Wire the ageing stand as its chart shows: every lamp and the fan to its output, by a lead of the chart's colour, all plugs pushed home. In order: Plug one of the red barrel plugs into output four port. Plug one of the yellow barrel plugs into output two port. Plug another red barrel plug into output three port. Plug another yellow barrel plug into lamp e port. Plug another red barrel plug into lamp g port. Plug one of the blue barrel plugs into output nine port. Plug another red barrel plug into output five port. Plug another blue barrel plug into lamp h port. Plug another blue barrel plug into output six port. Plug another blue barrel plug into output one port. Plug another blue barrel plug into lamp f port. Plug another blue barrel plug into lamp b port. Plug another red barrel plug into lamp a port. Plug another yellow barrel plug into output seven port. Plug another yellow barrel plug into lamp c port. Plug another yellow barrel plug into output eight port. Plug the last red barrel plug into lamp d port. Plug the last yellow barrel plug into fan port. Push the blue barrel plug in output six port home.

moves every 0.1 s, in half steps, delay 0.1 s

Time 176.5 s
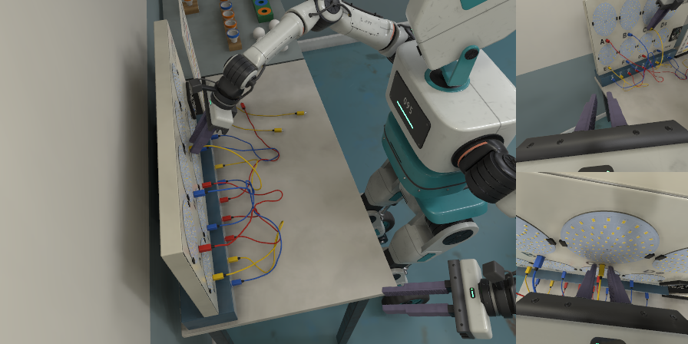C554 R445698418444582491484500599025e534642479 L550700312415550516518500598024e671704317

R520482504
R539466512501486497500
R559456524503470492500
R567464540503454487500
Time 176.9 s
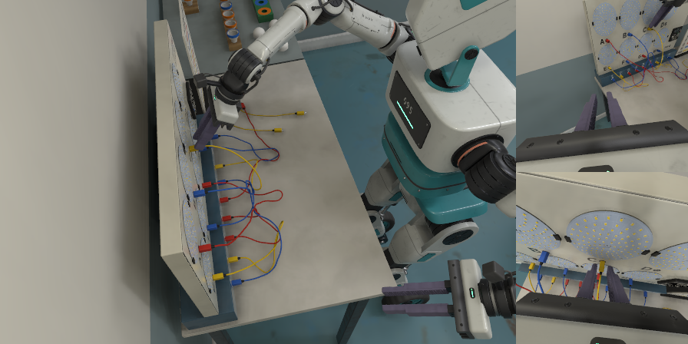C554 R451692420445583487476499597024e537637489 L550700312415550516518500598024e671704317

R565486550505440484500
R557506557508432485500
R552518559509428487500
R550528565510428488500
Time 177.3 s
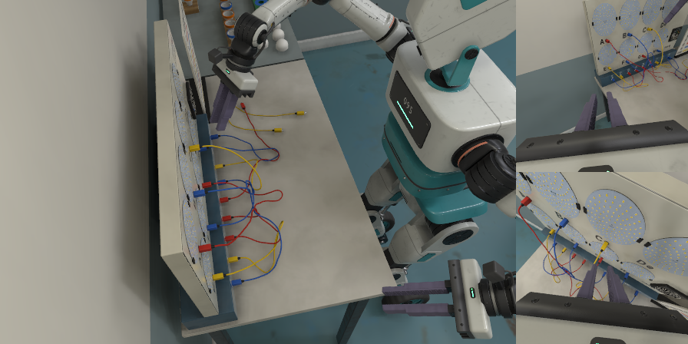C554 R463689430461588472441499581024e538638505 L550700312415550516518500598024e671704317

R550536569511430490500
R550544573511432490500e503536555
R549550576510432493500
R547554577509434496500
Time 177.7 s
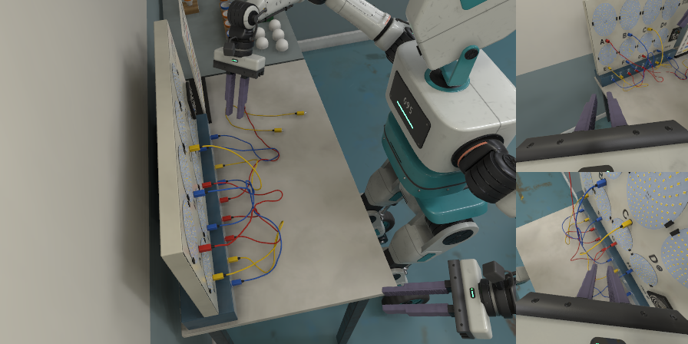C554 R475698447487592464406499534024e538649524 L550700312415550516518500598024e671704317

R546560580508436498500
R544562579506436499500
R542564580504438498500
R541568578501438497500
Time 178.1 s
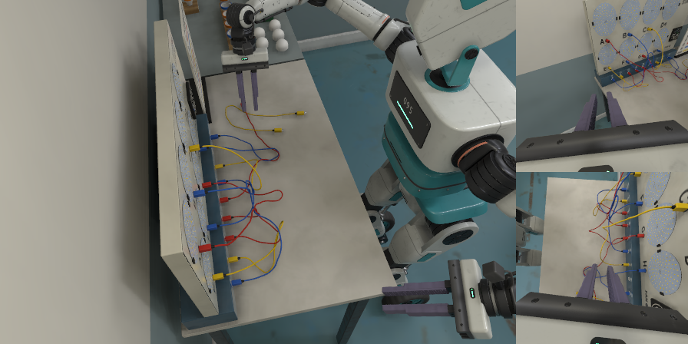C554 R483709463502594466400499491024e540657532 L550700312415550516518500598024e671704317

R537572575499438498500e513534531
R534574573496438497500
R530574570496436496500
R526576565495434494500
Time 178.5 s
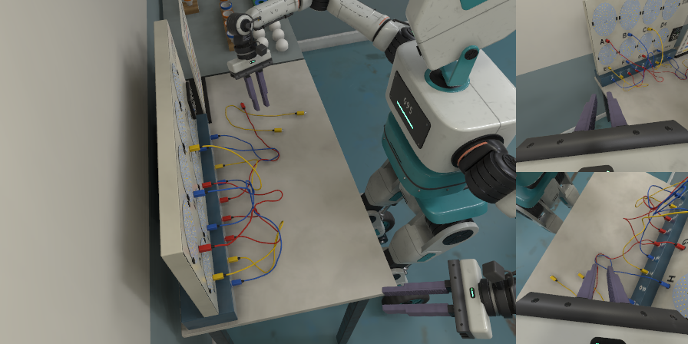C554 R492727481521593471419500442024e542668540 L550700312415550516518500598024e671704317

R520576557494434492500
R513578549492432488500
R508578543493432486500
R499580534495436485500
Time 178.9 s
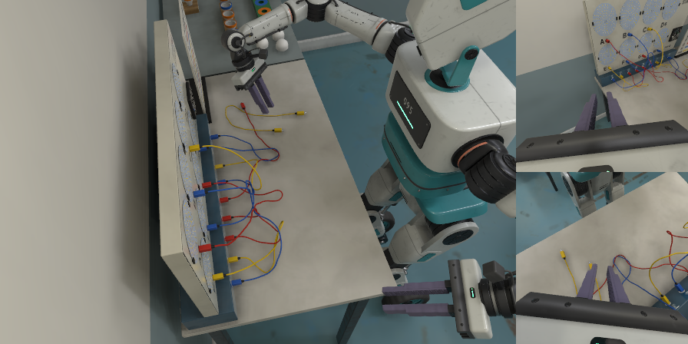C554 R496742493538590479452500412024e538674537 L550700312415550516518500598024e671704317

R489582523496440482500
R487570511498456483500
R487550502500478491500
R492528502501492497500
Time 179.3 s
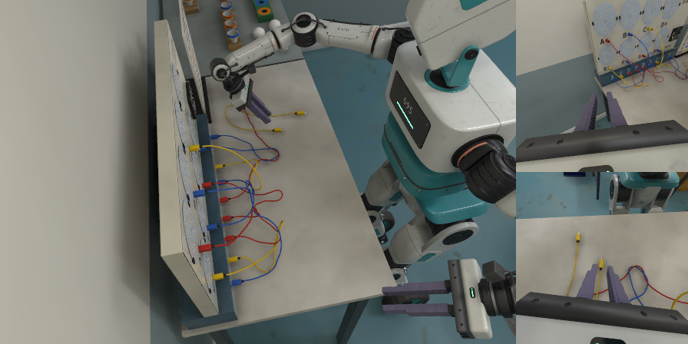C554 R495759498556583495492499400024e528686520 L550700312415550515518500598024e671704317

R498512501
hold
hold
hold
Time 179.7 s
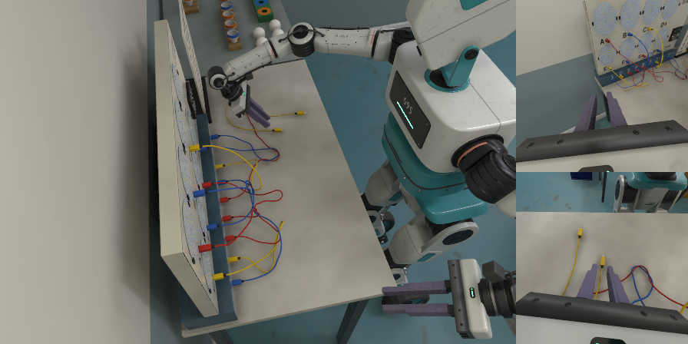C554 R494763498558582497496500400024e526689516 L550700312415550516518500598024e671704317

hold
R513514498500498500500
R529530495500496500500
R534538497500496500500e512498528
